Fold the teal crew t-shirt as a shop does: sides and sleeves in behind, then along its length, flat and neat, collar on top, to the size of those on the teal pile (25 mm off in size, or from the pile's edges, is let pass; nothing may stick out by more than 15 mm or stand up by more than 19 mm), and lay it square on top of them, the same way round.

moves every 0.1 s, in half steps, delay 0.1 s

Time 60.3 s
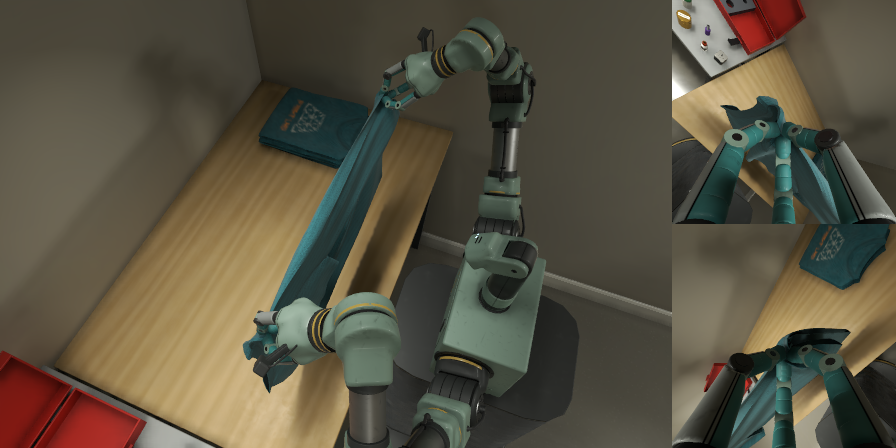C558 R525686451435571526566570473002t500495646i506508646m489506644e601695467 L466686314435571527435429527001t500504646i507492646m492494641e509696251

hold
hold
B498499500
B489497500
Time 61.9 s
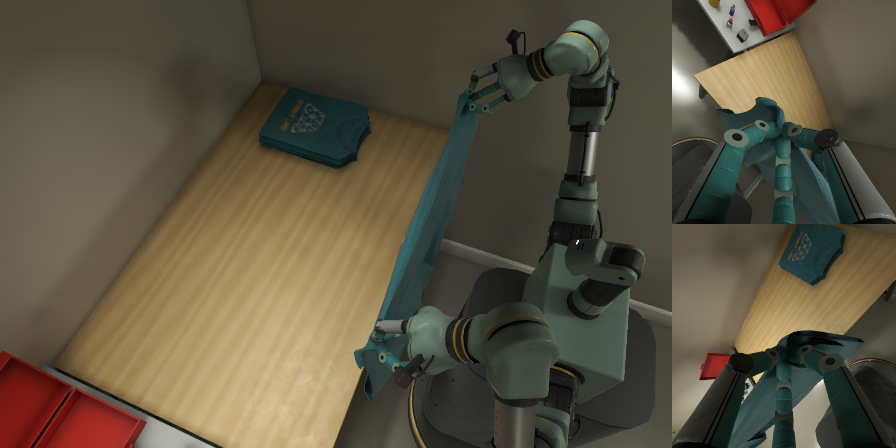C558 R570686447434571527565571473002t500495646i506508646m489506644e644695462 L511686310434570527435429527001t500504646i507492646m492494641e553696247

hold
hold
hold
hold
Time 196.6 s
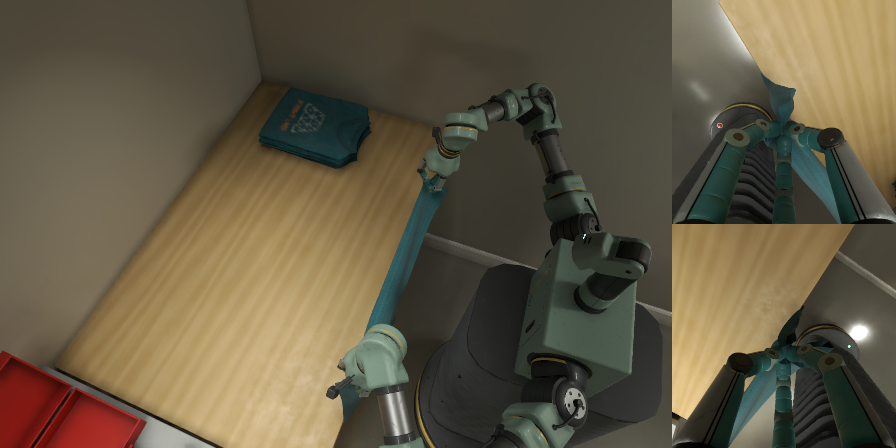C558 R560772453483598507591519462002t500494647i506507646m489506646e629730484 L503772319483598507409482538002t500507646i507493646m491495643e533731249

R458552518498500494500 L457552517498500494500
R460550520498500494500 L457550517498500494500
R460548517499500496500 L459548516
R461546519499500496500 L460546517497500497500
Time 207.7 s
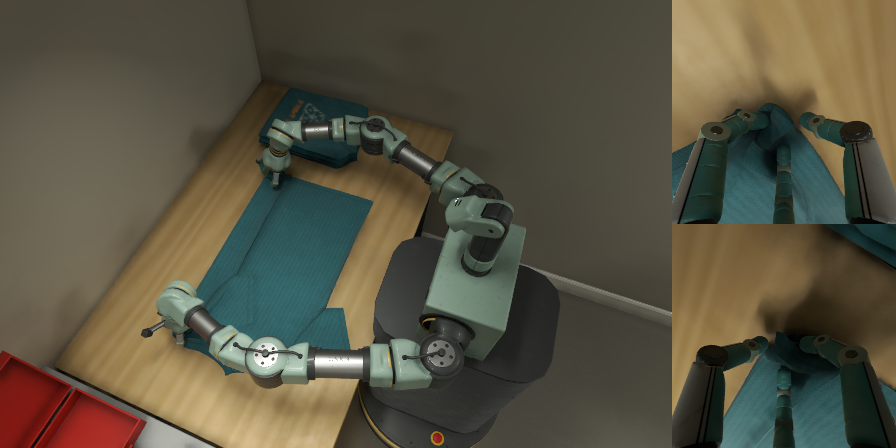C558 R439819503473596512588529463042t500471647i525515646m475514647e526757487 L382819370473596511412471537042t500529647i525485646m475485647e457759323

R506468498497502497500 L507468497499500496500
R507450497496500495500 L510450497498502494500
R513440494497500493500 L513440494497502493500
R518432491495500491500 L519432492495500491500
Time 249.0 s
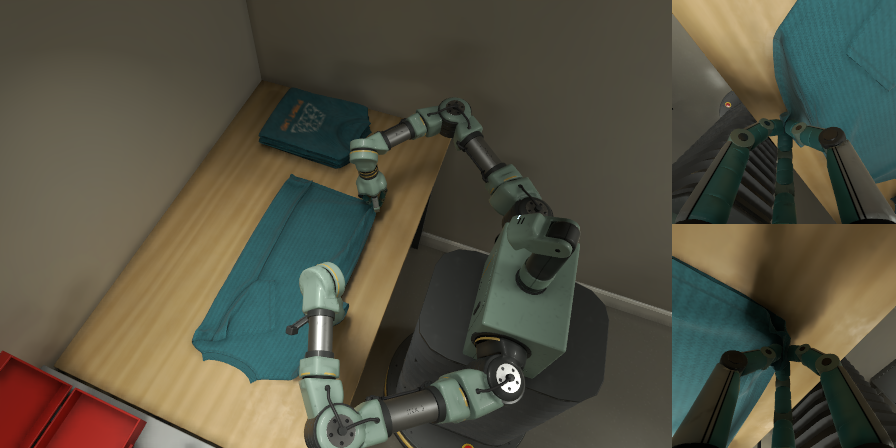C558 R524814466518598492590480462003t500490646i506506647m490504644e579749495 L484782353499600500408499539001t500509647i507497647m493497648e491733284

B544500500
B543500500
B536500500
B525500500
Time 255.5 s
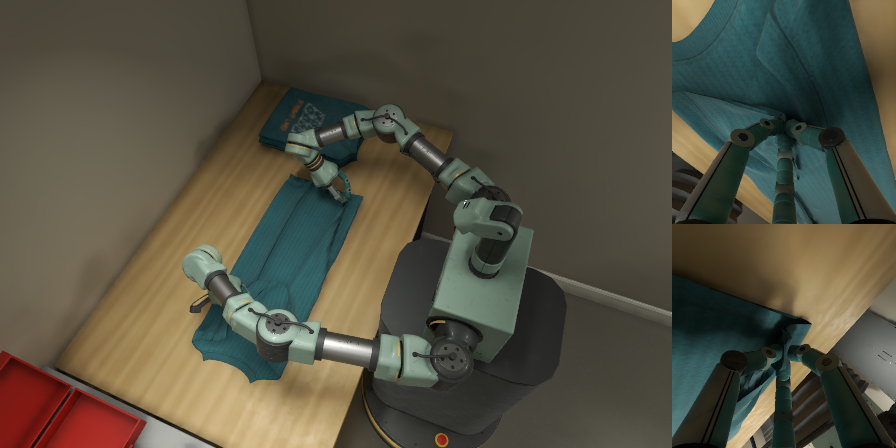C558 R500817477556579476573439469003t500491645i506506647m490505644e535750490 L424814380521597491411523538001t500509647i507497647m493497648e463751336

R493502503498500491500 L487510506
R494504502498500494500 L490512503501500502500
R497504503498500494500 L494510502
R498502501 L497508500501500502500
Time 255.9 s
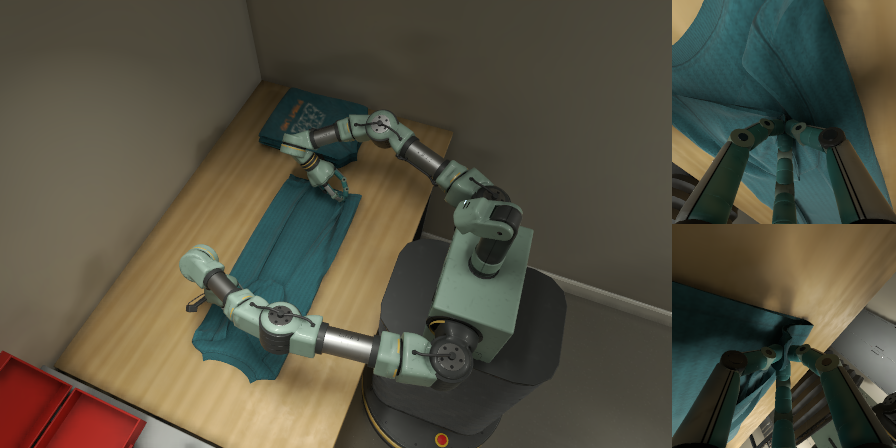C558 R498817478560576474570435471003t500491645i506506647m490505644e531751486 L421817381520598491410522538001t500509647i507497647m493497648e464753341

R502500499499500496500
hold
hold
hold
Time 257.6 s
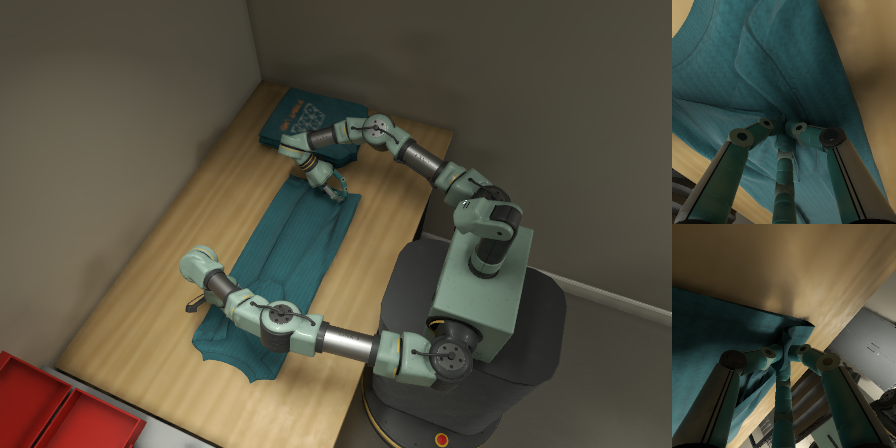C558 R498818478562574473568433471004t500490645i507507646m490505644e529752485 L420818381520598492410521538002t500510646i508496647m492497647e464754342

Rt500486502i515506500m489508503 Lt500512502i512492501m488491501
Ri511506502m490507503 Lt500509502
Rt500497501i504502501m497502501 Lt500502501i504498501m496498501
Rt500501500 Li500501500
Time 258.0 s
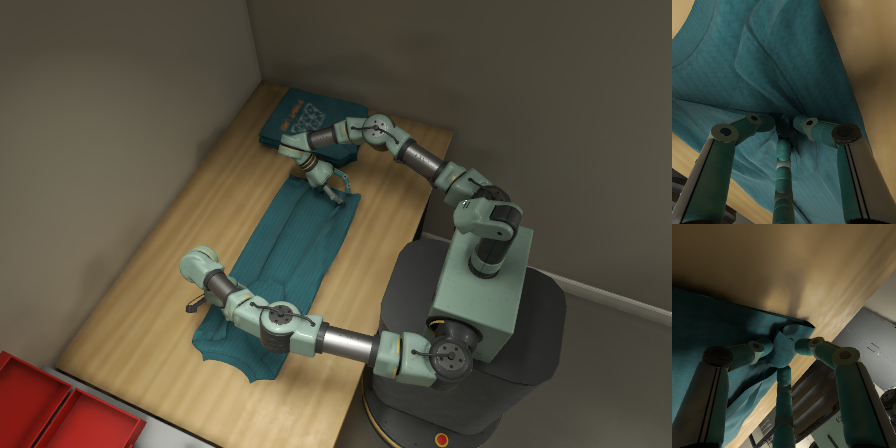C558 R498818478562574473568433471032t500476646i521512646m479512647e529752485 L420818381519598492410521538027t500522647i519489647m481489647e464754341

Rt500503499i497498499m505497498 Lt500499500i499501500m501501500
Rt500507497i492495496m509494496
R502496499 L503496497
R497494500t500503500i496498499m504498499 L502496499
R496490501t500499501i501500501m500500501 L498496501
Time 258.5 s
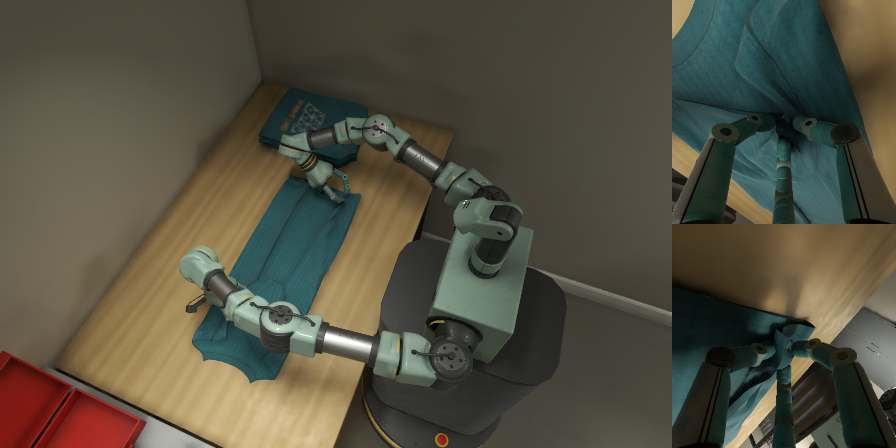C558 R498818478562574473568433471018t500482645i515508644m486508644e529752485 L420818381519598492410521538026t500521647i518490647m482490647e464754341

R493488501m498501501 L498496501
R494490499i501501501m499501501 L498496501
Ri501501501m499501501
R503496497i501501501m499501501
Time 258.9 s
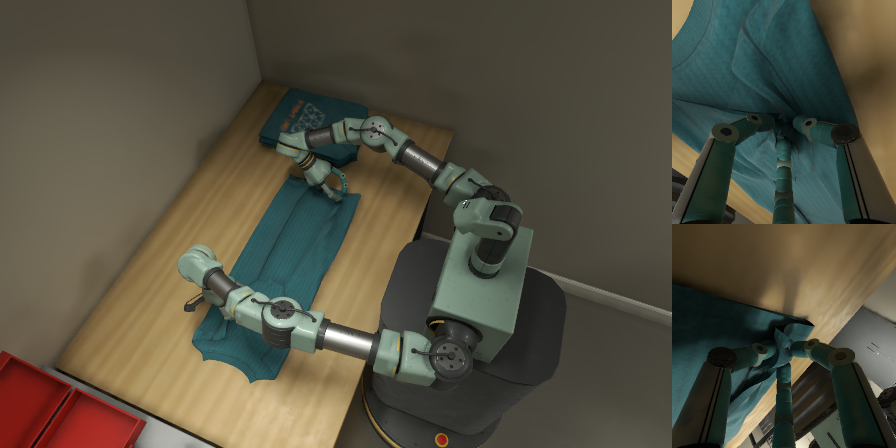C558 R496817479562574473568433471019t500481645i515508645m486508645e527752483 L419818382520598492410521538025t500521647i518490647m482490647e464754344

Rt500499501i501501501
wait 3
Rt500501500
R502496499501500504500t500499500i502501500m498501500 L505496496501500502500t500508500i507496500m493496500
R496494501503500507500t500494501i506503501m493504501 L500492497t500513500i511493500m489493500
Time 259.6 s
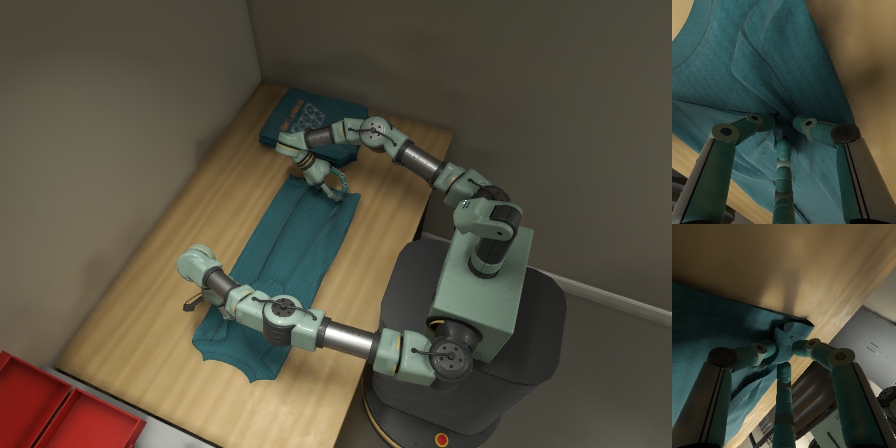C558 R496817479562574473568433471021t500480646i516510646m485509646e527752482 L418818382520598492410521538026t500521647i518490647m482489647e465754345

R490490503504500512500t500488501i511506501m488507501 L496488498501500504500m490494500
R485486504507500515500t500488500i511506500m488507500 L493484501502500506500
R484482505508500519500m492505500 L490478500502500506500
R482476507510500522500 L489474499503500507500
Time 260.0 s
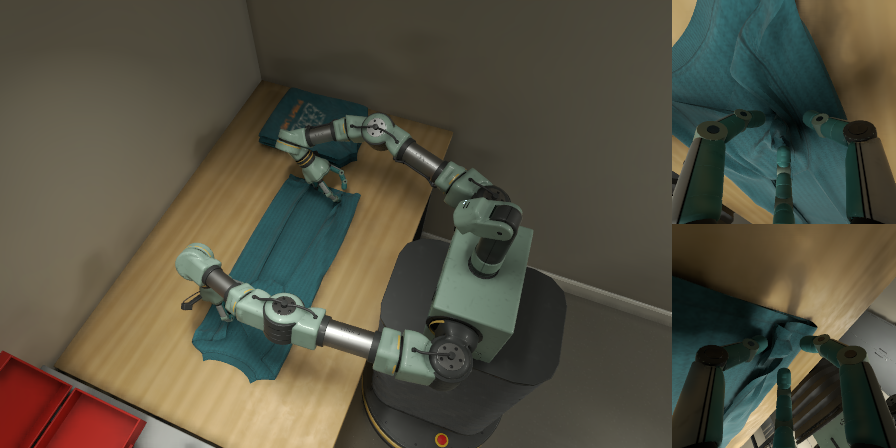C558 R494816480557579476573438469046t500468647i527515647m473515646e528750484 L416816382517598493410519539050t500533647i529483647m472483647e465754346

R482470507512500524500 L491466495503500507500
R482466507511500527500 L492462491503500507500
R485460507511502527500 L494456487503500507500
R488454504511500530500 L496452483503500507500
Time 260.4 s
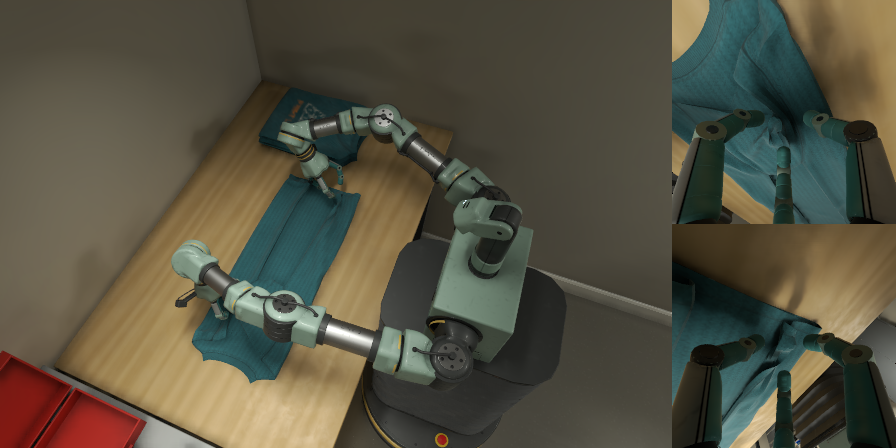C558 R490811482544588481581452466051t500467647i529517646m471517647e533746487 L413811382513599494409514539051t500534647i529483647m471483647e465751346

R491450505513500528500 L500448477505500509500
R495448504514500530500 L504444473505500509500
R500448503513500528500 L508444468505500509500
R504446502511500530500 L512444464503500507500
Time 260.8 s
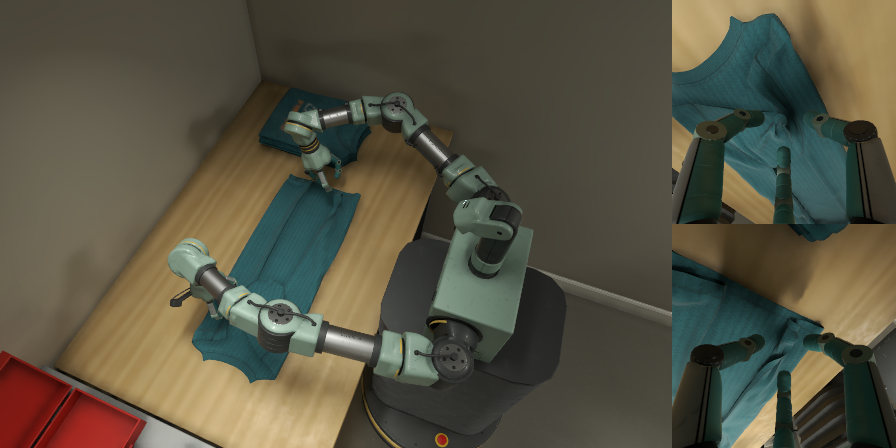C558 R487804483529595488587469463051t500466647i529517646m471517647e540741493 L413802379508600497408509539051t500534647i529483647m471483647e464745338

R505446503511500527500 L513444461503500507500
R508450504511500527500 L516446459503500507500
R511454501510502522500 L518452459503500507500
R513458500510500522500 L518456459502500506500
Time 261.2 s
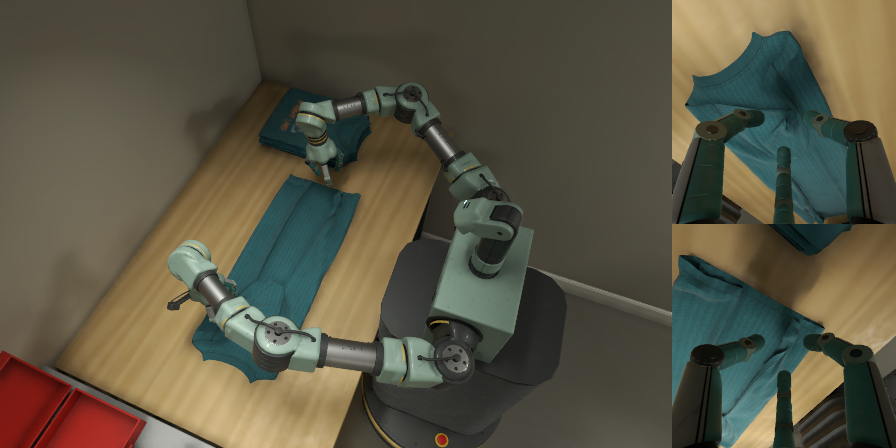C558 R488795484513599495591486461051t500466647i529517646m471517647e549737497 L414793373503600499408504539051t500534647i529483647m471483647e464738326

R513464500508500519500 L518462462502500506500
R513470500507500518500 L519468466
R511478501504500512500 L515476475
R507486499 L510486484501500502500
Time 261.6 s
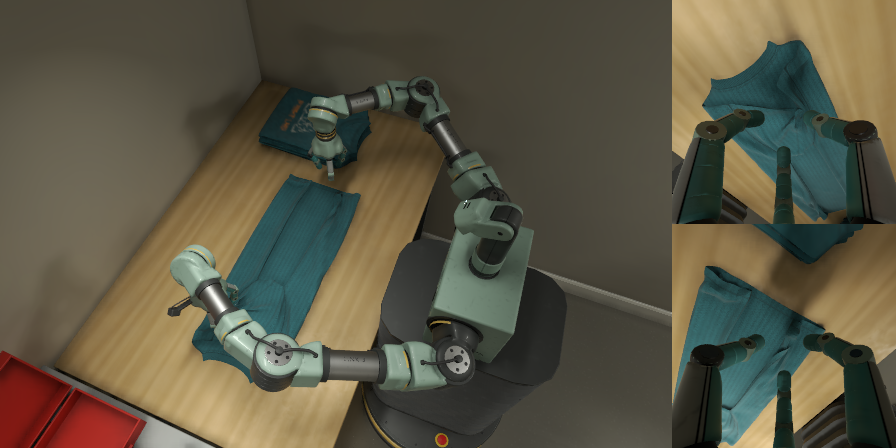C558 R489790485501600499592499461051t500466647i529517646m471517647e557735501 L417787367500600500408500539051t500534647i529483647m471483647e465734316

hold
hold
hold
hold
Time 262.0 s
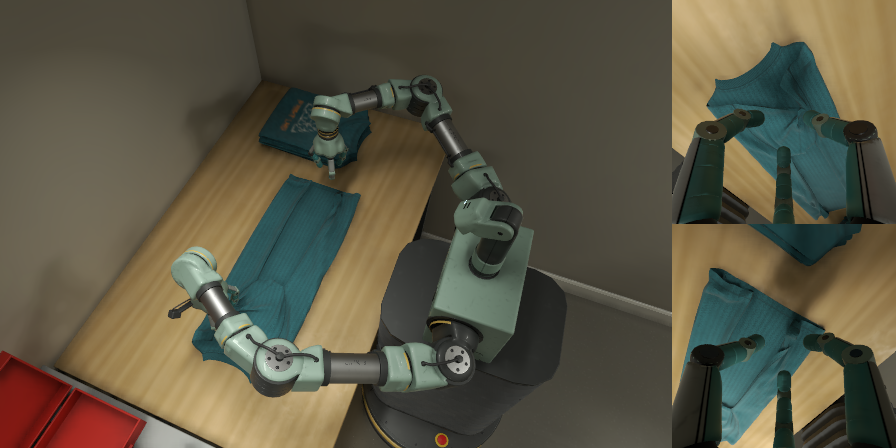C558 R489789485500600500592500461051t500466647i529517646m471517647e558734501 L417786366499600500408499539051t500534647i529483647m471483647e465733313

hold
hold
L500496500
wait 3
R502496499
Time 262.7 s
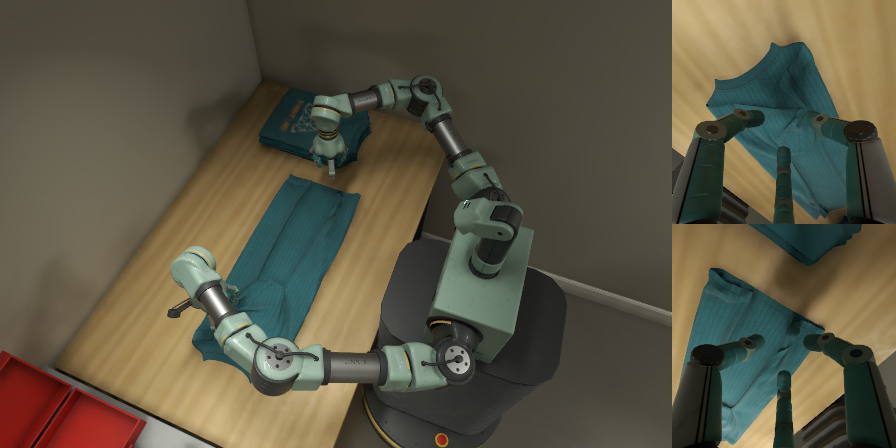C558 R489789485500600500592500461051t500466647i529517646m471517647e558734501 L417786366500600500408499539051t500534647i529483647m471483647e465733313

hold
R500496497t500496500i504502500m496502500 L504498499t500504500i503498500m497498500
R499500486500502500500t500495500 L505500506500502500500t500505500i504498500m496498500
R497500474500504500500 L507502515500504500500
R494502461500508500500m498501500 L509504524500506500500
R493504454500508500500i501501500 L511506530500508500500
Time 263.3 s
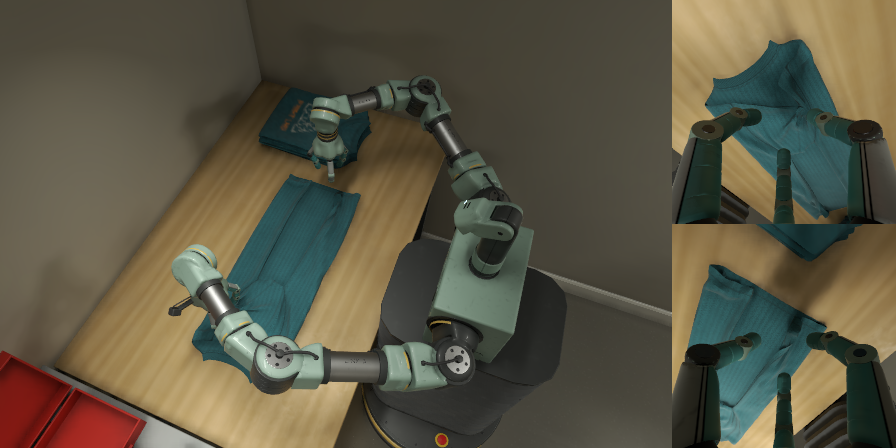C558 R489789482500600500591500460059t500462647i533519646m468519647e558734501 L418786368500600500409500541060t500538647i533481647m468481647e465733314

R493506447500510500500 L513506536500510500500
R492506439500510500500 L514508540500512500500
R490504434500512500500 L515508544500512500500
R489506429500514500500 L518510547500512500500
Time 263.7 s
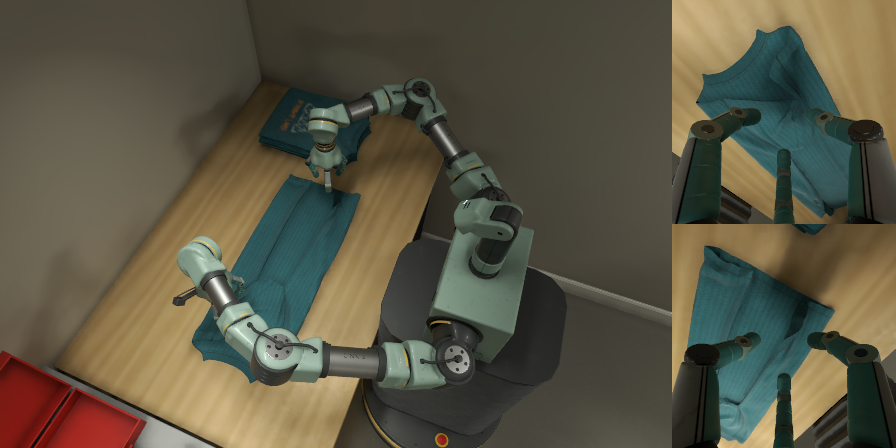C558 R487790473500600500589500454061t500462647i533519646m467519647e554735499 L419788374500600500411500546060t500538647i533481647m467481647e465733318

R488506425500514500500 L518510550500514500500
R487506423500514500500 L517510553500514500500
R487506420500514500500 L517510553500516500500
R486508416500516500500 L520510556500516500500
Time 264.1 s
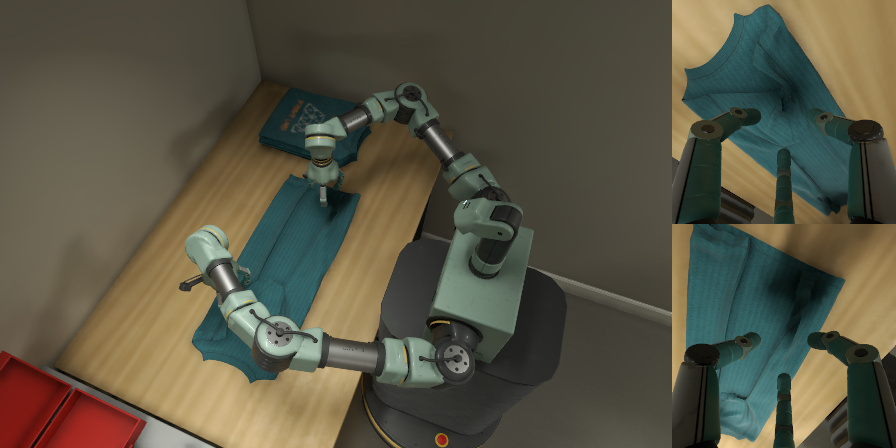C558 R485791461500600500585500447061t500462647i533519646m467519647e547736496 L422790383500600500415500553060t500538647i533481647m467481647e464735325

R488508415500516500500 L520510556500516500500
R485508412498516501500 L519512559500516500500
R486508413498516501500 L519512559500516500500
R485510412500516500500 L519512559501516502500
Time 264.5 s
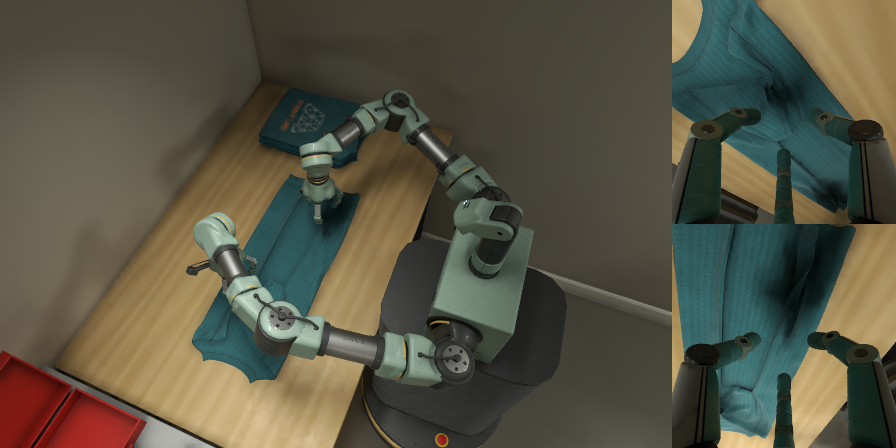C558 R482793447500600500579500439061t500462647i533519646m467519647e539737490 L425792393500600500421500561060t500538647i533481647m467481647e465736334

R486508413500516500500 L519510559501516502500
R486508413500516500500 L521510558501516502500
R488506415500516500500 L520510556500514500500
R487506418500516500500 L518512555500514500500
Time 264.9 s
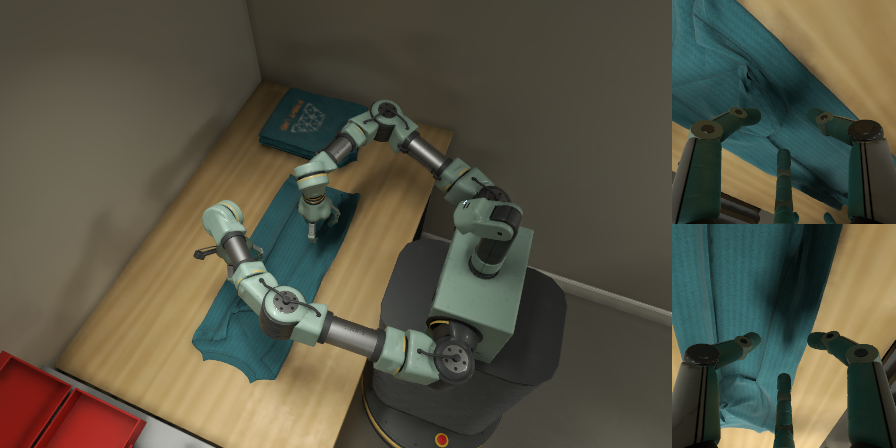C558 R479795432500600500573500432061t500462647i533519646m467519647e530739483 L428794403500600500427500568060t500538647i533481647m467481647e467737343

R488508422500514500500 L517510553500514500500
R488508425498514501500 L518510550500514500500
R489506429498512501500 L517508546500514500500
R490506434500512500500 L517508543500512500500
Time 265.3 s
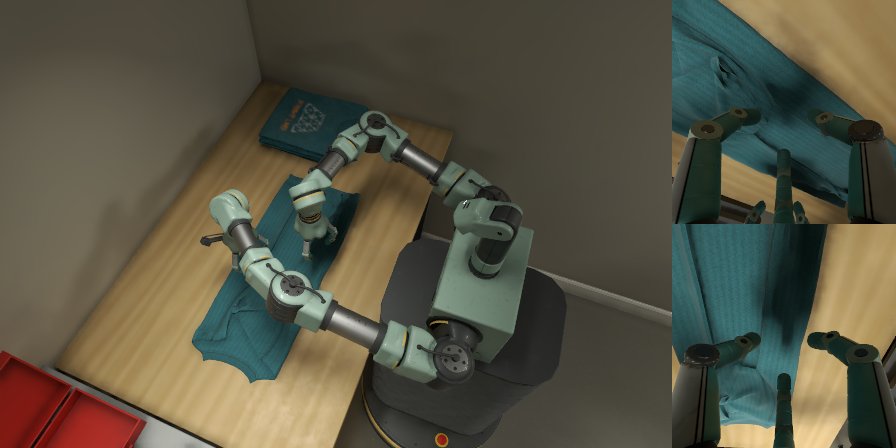C558 R477797419500600500567500426061t500462647i533519646m467519647e522740474 L430797413500600499433501574060t500538647i533481647m467481647e469739353

R492504439500510500500 L516506539501510502500
R493504447500510500500 L515506534501510502500
R493504454500508500500 L513504528501508502500
R494502461500508500500 L512504524500508500500
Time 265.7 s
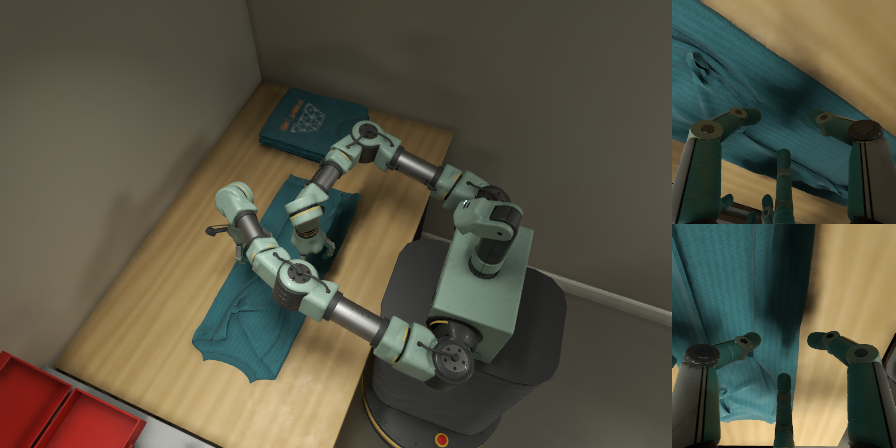C558 R475798409500600500562500422061t500462647i533519646m467519647e516741466 L432798420500600500438500578060t500538647i533481647m467481647e473741361

R499500473 L510502515
hold
R502498496
hold
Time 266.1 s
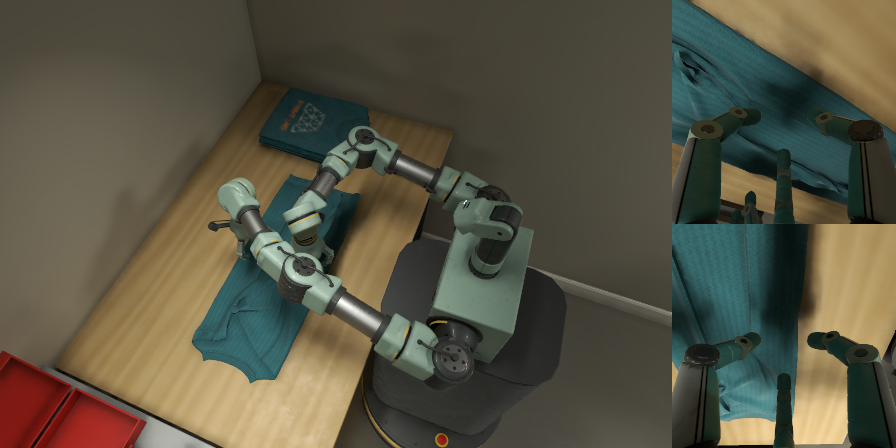C558 R474799405500600500560500420061t500462647i533519646m467519647e514742462 L433799423500600500440500580060t500538647i533481647m467481647e475742366

hold
hold
hold
R501498502
L503498495
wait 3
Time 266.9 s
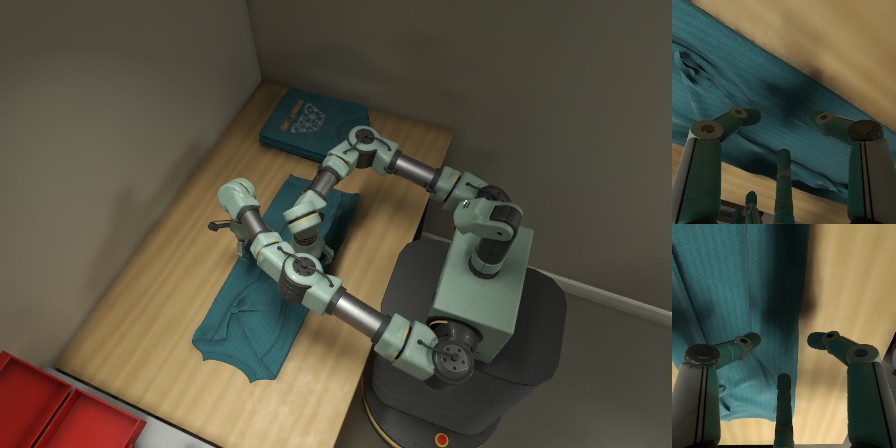C558 R474799405500600500560500420061t500462647i533519646m467519647e514742462 L433799422500600500440500580060t500538647i533481647m467481647e475742365

hold
B500494500
B500485500
B500473500
R505496509498500501500 B500462500
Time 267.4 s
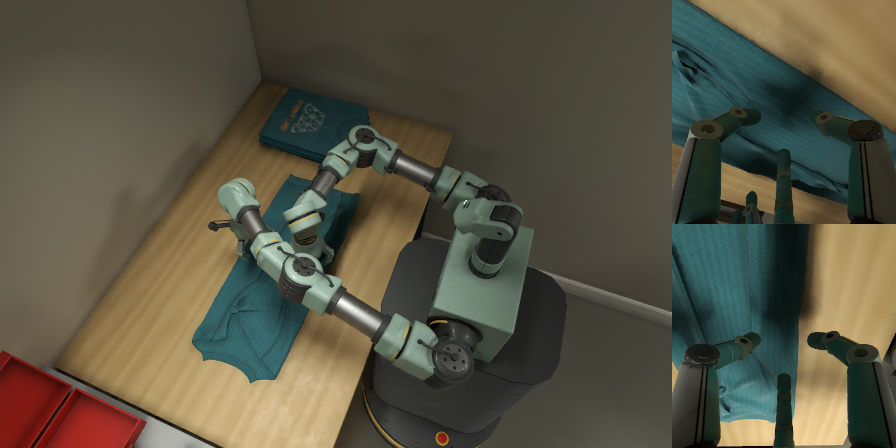C558 R475799406501600501560500420061t500462647i533519646m467519647e515742465 L433799424500600500440500580060t500538647i533481647m467481647e476742368

B500452500
L508498504 B500445500
B500439500
B500434500
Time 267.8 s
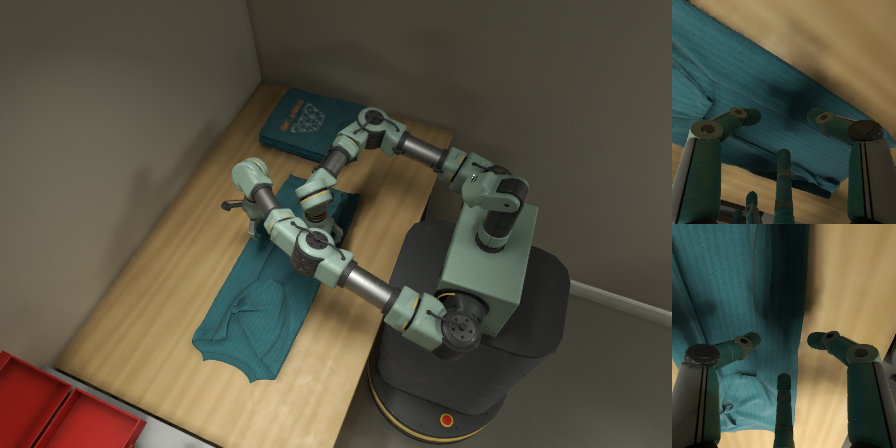C558 R482798425500600500560500420061t500462647i533519646m467519647e522742483 L441799442500600500440500580060t500538647i533481647m467481647e483742385

R503498497 B500432500
B500431500
B500433500
B500436500
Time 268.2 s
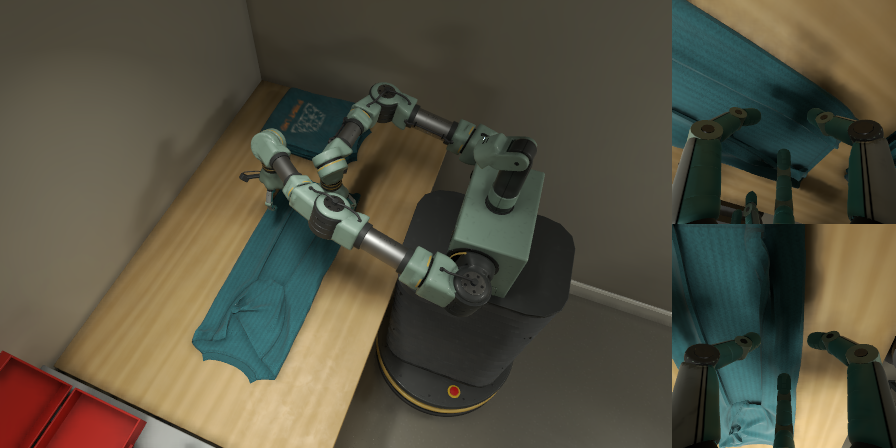C558 R493799450500600500560500420061t500462647i533519646m467519647e533742508 L451799468500600500440500580060t500538647i533481647m467481647e493742411

L503498495 B500442500
B500449500
B500459500
B500469500
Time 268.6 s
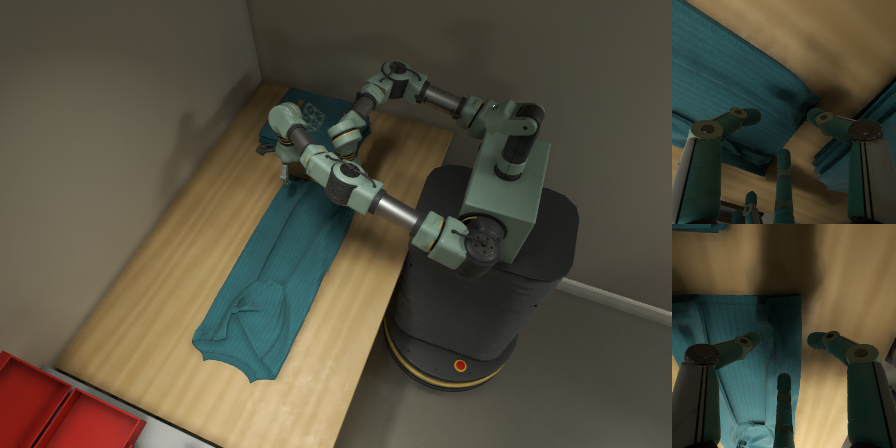C558 R502799474500600499560500420061t500462647i533519646m467519647e542742531 L461799491500600499440501580060t500538647i533481647m467481647e503742434

B500479500
hold
hold
hold
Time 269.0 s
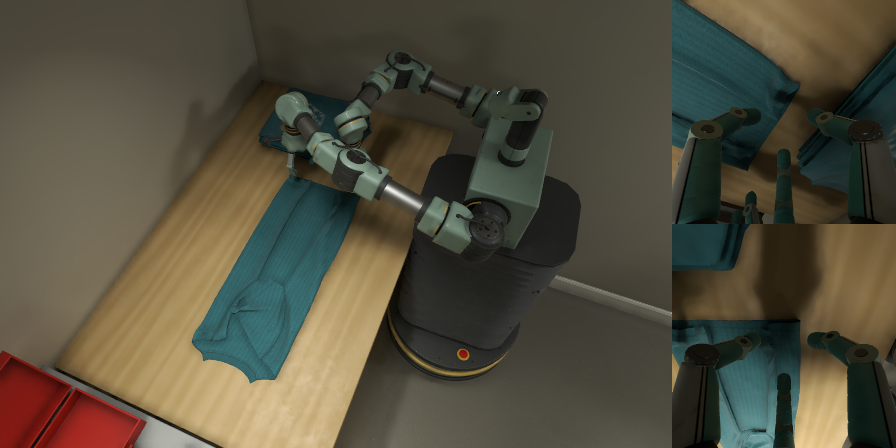C558 R506799482500600500560500420061t500462647i533519646m467519647e545742539 L464799500500600499440501580060t500538647i533481647m467481647e506742442

hold
hold
hold
hold
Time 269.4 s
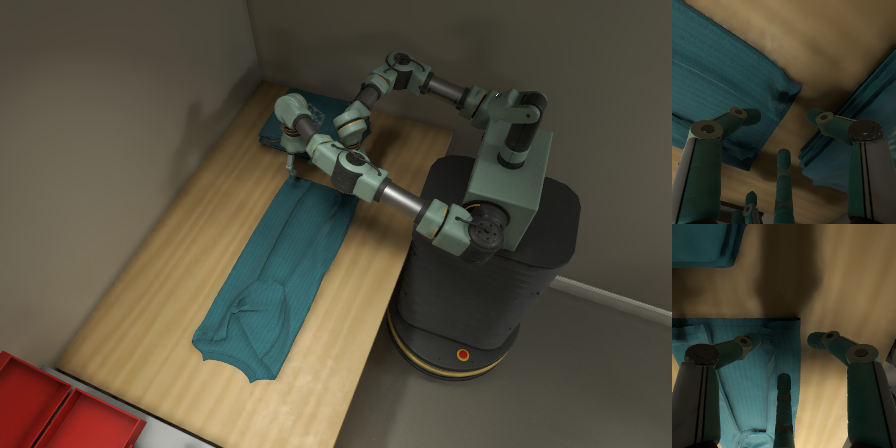C558 R505799481500600500560500420061t500462647i533519646m467519647e545742539 L464799499500600500440500580060t500538647i533481647m467481647e506742442

hold
hold
R502510499 L503508495
R502522499 L503522497
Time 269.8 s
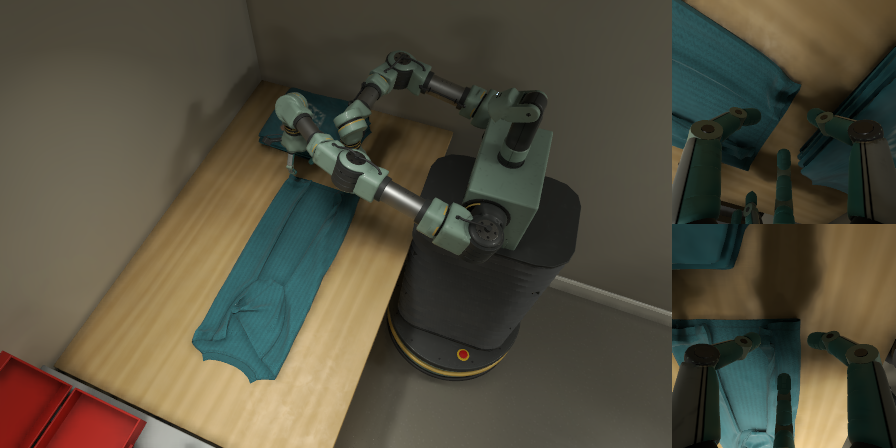C558 R506799482500600500560500420061t500462647i533519646m467519647e545742539 L464799499500600500440500580060t500538647i533481647m467481647e506742442

R500538500 L503538497
R499548498 L502546499
R499556498 L500552497
R499558498 L502556496
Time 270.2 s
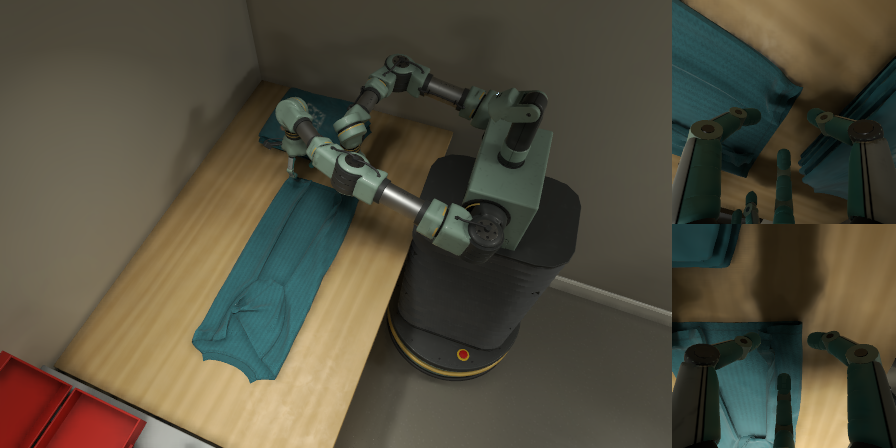C558 R505804482500600500560500420061t500462647i533519646m467519647e545746540 L464804499500600500440500580060t500538647i533481647m467481647e505745442

R499558498 L502556496
R499554498 L502554496
R500548500 L500546497
R500538500 L502538496
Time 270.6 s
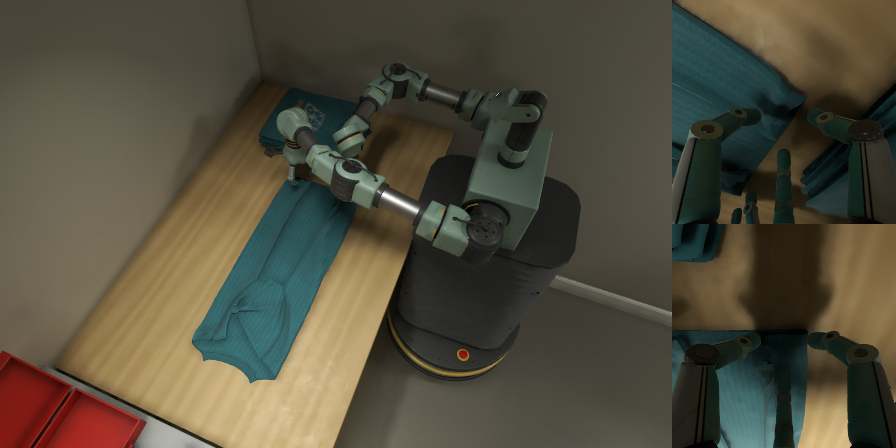C558 R505814482500600500560500420061t500462647i533519646m467519647e544753540 L463814499500600500440500580060t500538647i533481647m467481647e505751442

R502524499 L503522497
R502510499
hold
hold
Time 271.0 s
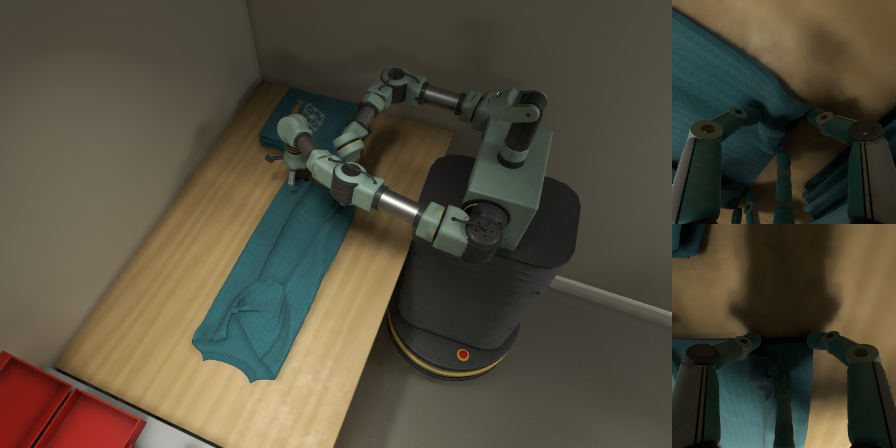C558 R504820482500600500560500420061t500462647i533519646m467519647e544756539 L463820499500600500440500580060t500538647i533481647m467481647e505755442

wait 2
L503498497
R502500499 L503502497
R502504499 L505504496
R502506499 L505506496
R502506499 L505504496
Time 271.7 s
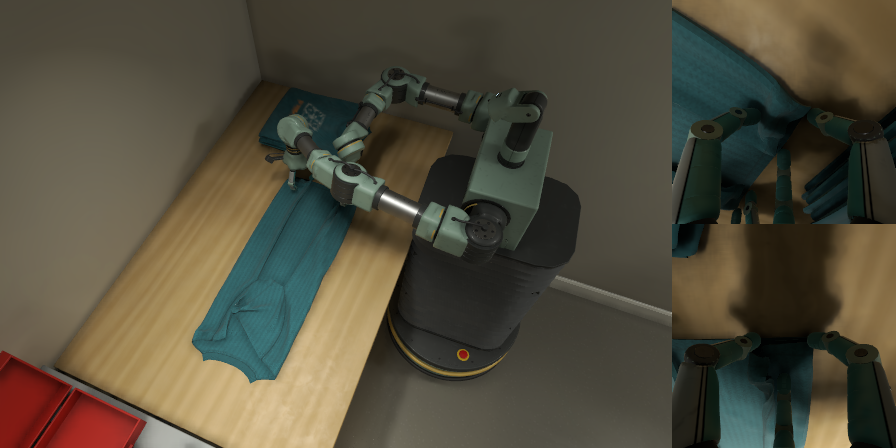C558 R504820482500600500560500420061t500462647i533519646m467519647e544757539 L463820499500600500440500580060t500538647i533481647m467481647e505755442

R502506499 L503506497
R503506500 L505504496
R503506500 L505506496
R503506500 L505506496
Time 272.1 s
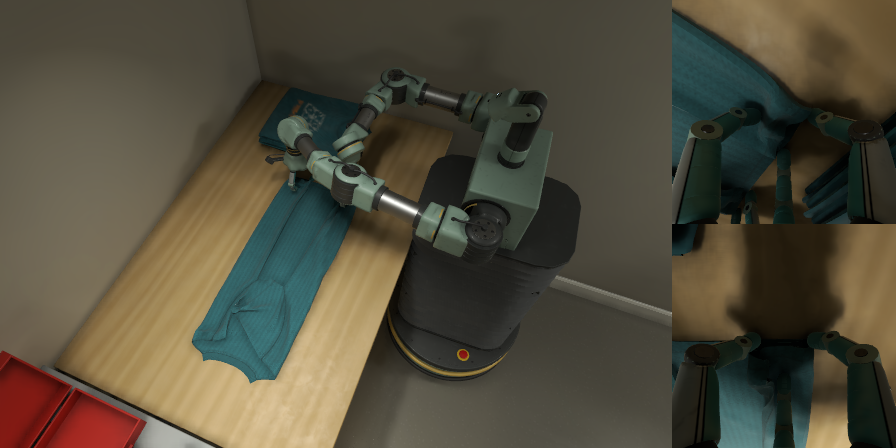C558 R504821481500600500560500420060t500462647i533519646m467519646e544758539 L463822499500600500440500580060t500538647i533481647m467481647e505756442

hold
hold
hold
Rm499500501 Li501499501
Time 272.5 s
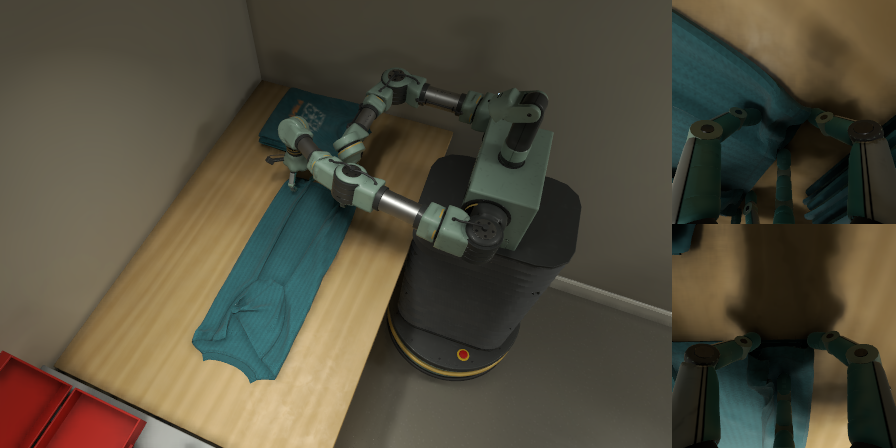C558 R504822481499600499560500420060t500462647i533519646m467519646e544758540 L463822499500600499440500580060t500538647i533481646m467481647e505756442

hold
L503504497
Li502499501
hold
Li502499501
Rm498500502
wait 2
Rt500505500i496498500m504497500 Lt500494500i497502501m505503500
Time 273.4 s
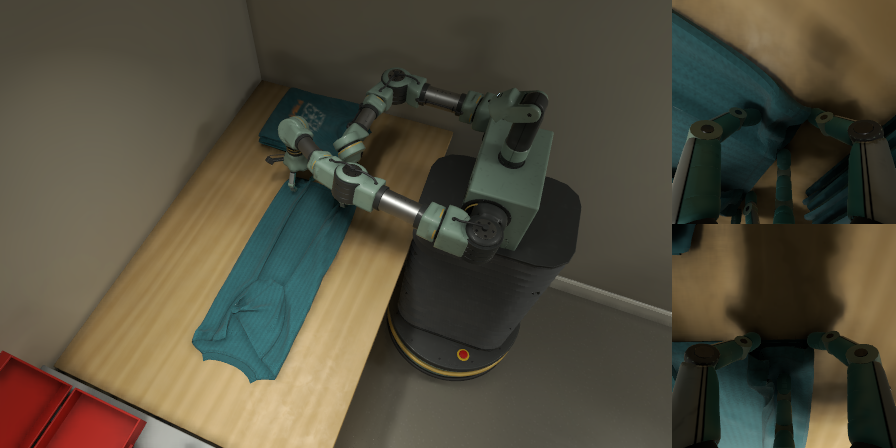C558 R504822482499600499560500420060t500462647i533519646m467519647e544758540 L463822499500600499440500580060t500538647i532481646m467481647e505756443

hold
Rt500505500i496498500m505497500 L505506496t500494500i496502501m505503500
R503504500t500505500i496498500 Lt500494500i496503500m505503500
Rt500505500i496498500m504497500 L504504499t500494500i496503500m505503500
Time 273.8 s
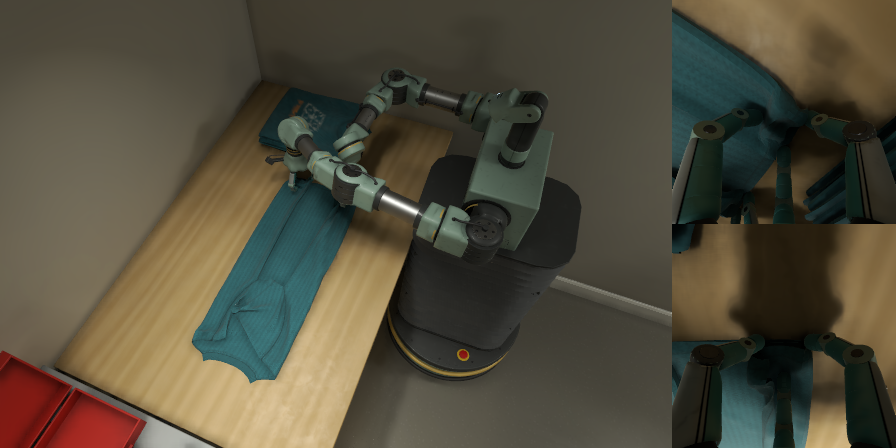C558 R504822481499600499560500420052t500467647i530517646m470518646e544758540 L463822499499600499440500580051t500532647i531482647m472484647e505756443

Rt500505500i496498500m504497500 L506504501t500494500i496503500m505503500
Rt500505500i496498500 Lt500494500m505503500
Rt500505500i496497500m504498500 Lt500494500i496502501m505503500
Rt500505500i496497500m504498500 Lt500494499i496502500m505503499
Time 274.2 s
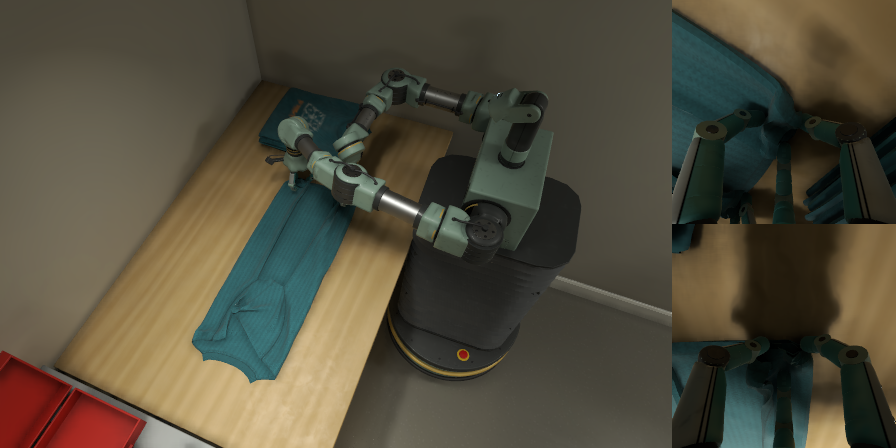C558 R504822481499600499560500420043t500473647i525515646m472516646e544758540 L463822499499600499440500580040t500524647i529484646m477487647e505756443

Rt500505500i496497500m504498500 Lt500494499i499500500m506503499
R504506502t500506500i496498500m504498500 Lt500495500m505503500
Rt500506500i496498500m499500500 Lt500496500i501499500m505503500
R504504502t500506499i496498500 Lt500496501m505503500
